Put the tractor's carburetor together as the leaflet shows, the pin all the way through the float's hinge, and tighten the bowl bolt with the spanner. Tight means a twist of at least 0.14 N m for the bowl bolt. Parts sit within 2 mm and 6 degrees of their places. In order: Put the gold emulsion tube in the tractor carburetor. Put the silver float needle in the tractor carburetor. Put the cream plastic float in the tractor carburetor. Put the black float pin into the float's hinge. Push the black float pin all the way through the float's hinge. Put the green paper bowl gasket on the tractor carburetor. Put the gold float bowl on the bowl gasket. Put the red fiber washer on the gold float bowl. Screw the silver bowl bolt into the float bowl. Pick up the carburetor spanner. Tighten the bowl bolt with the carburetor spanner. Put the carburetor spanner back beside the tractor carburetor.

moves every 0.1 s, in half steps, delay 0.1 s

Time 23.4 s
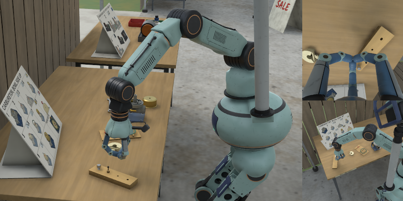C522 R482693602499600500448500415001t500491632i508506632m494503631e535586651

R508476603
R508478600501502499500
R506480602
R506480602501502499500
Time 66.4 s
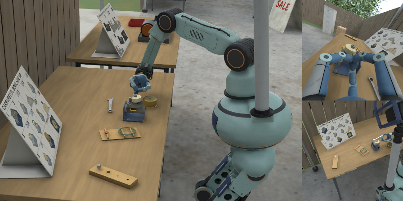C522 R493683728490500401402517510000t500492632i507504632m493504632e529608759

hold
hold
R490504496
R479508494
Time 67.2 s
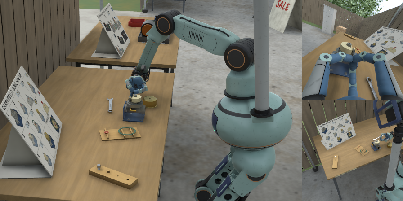C522 R488685726490500400402517510000t500492632i507504632m493504632e527610757

R495502487
R498500496
hold
hold
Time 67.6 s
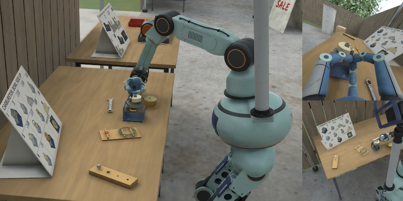C522 R487685724490500401402517510000t500492632i507504632m493504632e526610756

hold
R499500499
R498500496
R500500494
R500500494
R500500494
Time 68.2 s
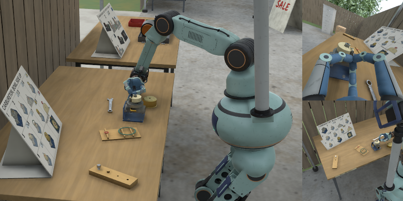C522 R487685723490500401402517510000t500492632i507504632m493504632e526610756

R500500494
R500500494
R500500494
R500500494
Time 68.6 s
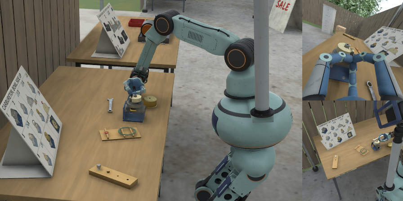C522 R487685722490500401402517510000t500492632i507504632m493504632e526610755

R500500494
R498500496
hold
hold
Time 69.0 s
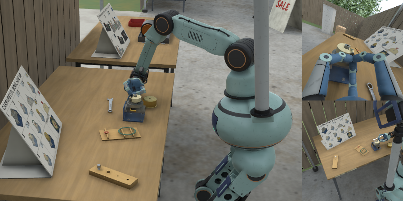C522 R487685721490500401402517510000t500492632i507504632m493504632e525609754

hold
Rt500503498i497499498m503497498
Rt500500499i499500500m501500500
Rt500498500i502501500m498501500
Rt500497500i503502500m497502500
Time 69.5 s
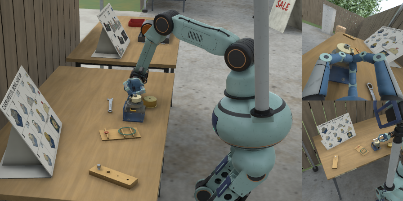C522 R487685721490500401402517510000t500492632i507504632m493504632e525609754

Rt500497500
hold
R500500503
R502500507
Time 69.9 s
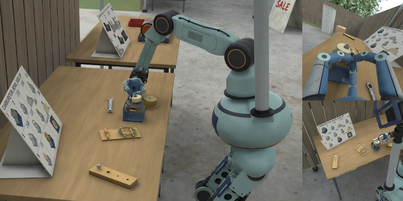C522 R487685721490500401402517510007t500489632i510505632m490506632e525609754

R503500514
R502500521
R502500524
R502500524
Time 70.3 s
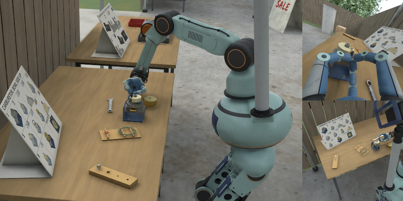C522 R487685724490500401402517510007t500488632i510505632m490506632e526610756

R502500518
hold
hold
hold
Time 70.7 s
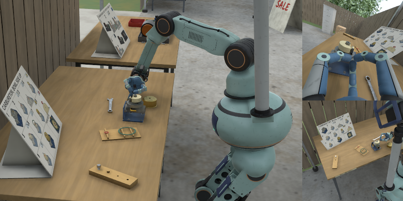C522 R487685727490500401402517510007t500488632i510505632m490506632e527611758

Rt500512505i501501505m508495501
Rt500516498
Rt500518495i502501506m509495501
Rt500520489i503502505m508494500
Rt500518489i504502505m507493500
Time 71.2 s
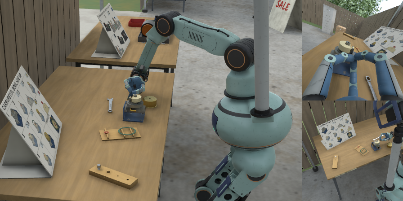C522 R487685727490500401402517510001t500497637i512507638m494507636e527611758

Rt500516489i505502505m506492501
Rt500515489i505503505m505492501
Ri504502504m503492502
Rt500513490m502492502
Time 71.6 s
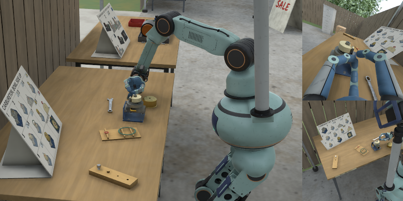C522 R487685727490500401402517510006t500502639i517510644m494510642e527611758

Rm500492502
Rm500493502
hold
hold
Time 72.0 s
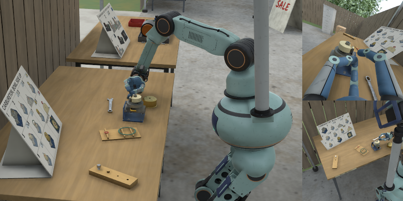C522 R487685727490500401402517510015t500509634i520511646m490511648e527611758

R501494493
R502490486
R500492489t500501496
hold
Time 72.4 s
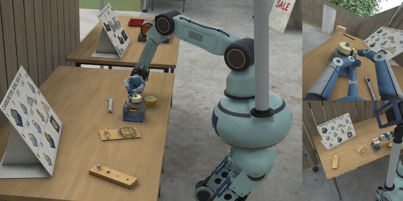C522 R488684726490500401402517510014t500514629i520511646m493505647e527609757

R500500500t500501496
Rt500501497
hold
R500500497
R500500494
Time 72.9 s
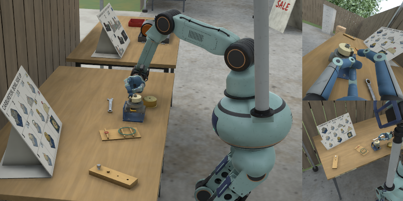C522 R488684725490500401402517510016t500516623i520511646m493505647e527609757

R500500494
R500500494m499499500
R498500493
R498500493t500499501m497500502
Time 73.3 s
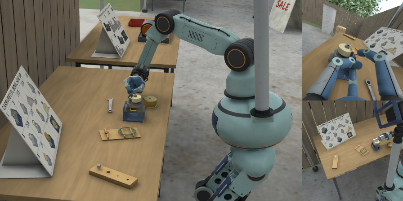C522 R488683724490500401402517510015t500517623i520511646m494504646e527609756

R500500500m495502503
Rt500499501m493504504
Rt500500501m491505504
Rt500500502m491506505
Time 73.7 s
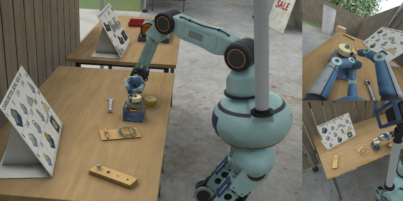C522 R488683724490500401402517510014t500516624i520511646m494503646e527609756

Rt500500501m490506505
Rt500501498m490507504
Rt500501497m490507504
hold
R499500499
R499498501m491506504
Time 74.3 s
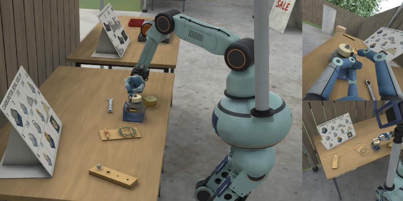C522 R488683724490500401402517510016t500517623i520511646m493504647e527608756

hold
Rm494504503
Rm497503502
Rt500499501m499501501
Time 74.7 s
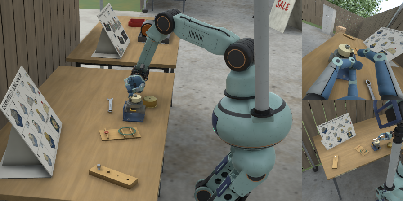C522 R488683725490500401402517510018t500517622i520511646m491505648e527608756

Rm501500500
R498500496t500500501m502499500
R500500494t500500501m503498499
R498500493t500500502m503498499
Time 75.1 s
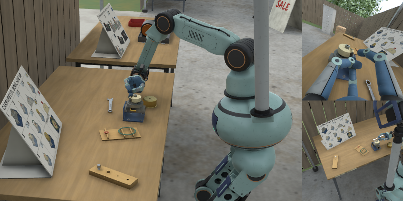C522 R488683724490500401402517510016t500516623i520511646m493504647e527608756

R498500493
R498500493m499501500
R498500493t500500498m496502501
R500500494m494504502
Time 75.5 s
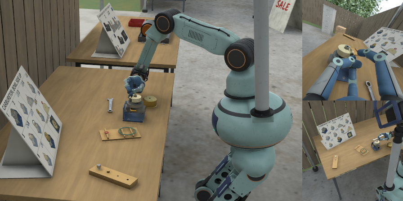C522 R487683723490500401402517510013t500516625i520511646m496502646e526608755

R498500493t500500498m491505503
R500500492t500500499m489507505
R500500500m487508506
Rm487508507
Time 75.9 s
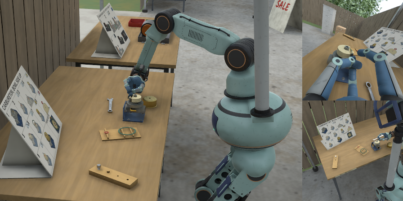C522 R487683722490500401402517510014t500516623i520511646m495503644e526607755

hold
Rt500500501m490505506
Rm491505505
Rt500500501
R500504497t500500501m491505505
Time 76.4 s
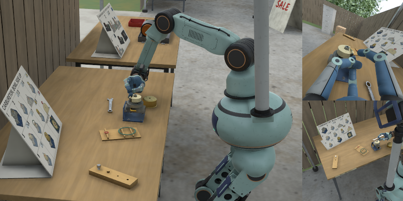C522 R487683723490500401402517510015t500516624i520511646m493504647e527608755

R501504499t500499502m490505505
R501504501t500499502
Rt500500501m489504504
Rt500501497m489503503
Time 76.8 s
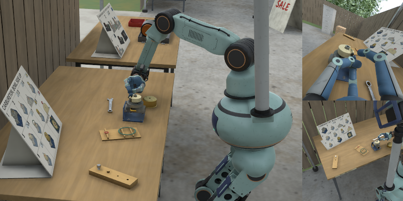C522 R488683724490500401402517510015t500515626i520511646m493505648e527608756

Rm489502502
Rm490501501
Rt500500499m492501501
R500500494m495501502
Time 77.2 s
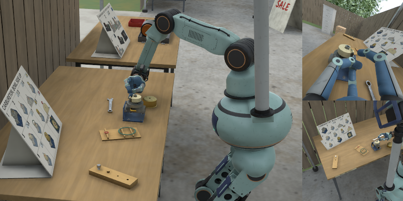C522 R488683724490500401402517510017t500516623i520511646m490504646e527608756

R498500493m499501503
R500500492m503501502
R498502490t500500501m507501501
R500500492m506502501
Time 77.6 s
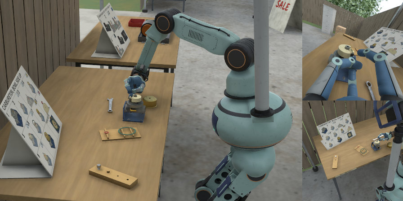C522 R488683723490500401402517510016t500516622i520511646m492504647e527608755

R500500494t500500501m505502500
R500500494t500499502m500501500
R498500493m494500499
R498500493t500499502m488500500
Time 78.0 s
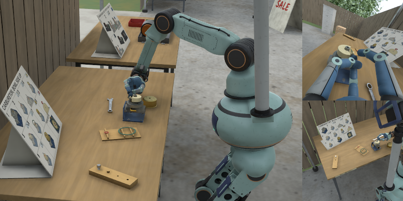C522 R488683721490500401402517510013t500516624i520511646m499505646e526607755

R500500494m487498500
R500500494t500501498m484499502
R500502500t500501497m482501505
Rt500501497m487504506
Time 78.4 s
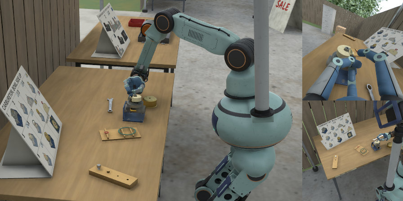C522 R487683721490500401402517510015t500516624i520511646m492501643e526607754

Rm496504505
Rm504504503
Rm510504501
Rm512505500
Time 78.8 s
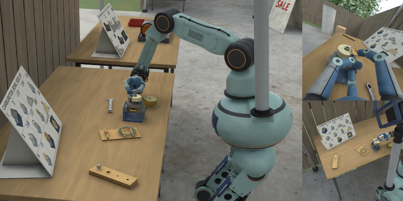C522 R487683721490500401402517510015t500516622i520511646m493502645e526607755

Rt500500501m509506501
R503498514m499504503
R510494536m493499501
R513484551t500499502m493497500
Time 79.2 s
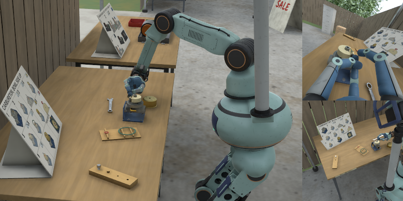C522 R488683723490500401402517510015t500517623i520511646m500508647e526607755

R515474558m494497500
R513470556t500499502
R510472551
R507482531t500501498
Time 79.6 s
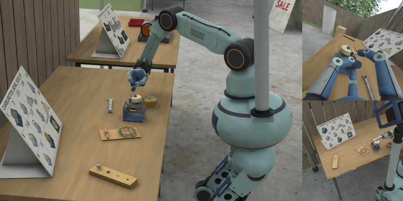C522 R491677735490500401402517510015t500515625i520511646m494504647e531606760

R503492511499500499500t500501497
hold
hold
R494514480
